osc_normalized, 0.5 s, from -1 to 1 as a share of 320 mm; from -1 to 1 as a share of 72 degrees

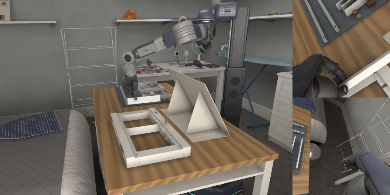R 398 -380 327, 0 0 -100, 100 0 0, 96, tips 15 -12 123, 21 106 124, 4 106 125, -13 107 122, -28 104 102. L 424 430 116, -25 34 -91, -48 77 42, 2, tips 15 -39 124, 23 -56 125, 7 -55 125, -10 -42 56, -22 -42 51. Base. Camera 32 1495 490, 28 -91 -31, -96 -29 -2

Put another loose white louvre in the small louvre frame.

[0.000, 0.001, 0.000, 0.000, 0.000, 0.000, -1.00, 0.000, 0.000, 0.000, 0.000, 0.000, 0.000, 0.000, 0.000, 0.000, 0.000, 0.000, 0.000, 0.000, 0.000, 0.000, -0.042, 0.387, -0.067, 0.093, 0.063, 0.012, 1.00, 0.000, 0.000, 0.000, 0.000, 0.000, 0.000, 0.000, 0.000, 0.000, 0.000, 0.000, 0.000, 0.000, 0.000, 0.000, 0.000, 0.000, 0.000]
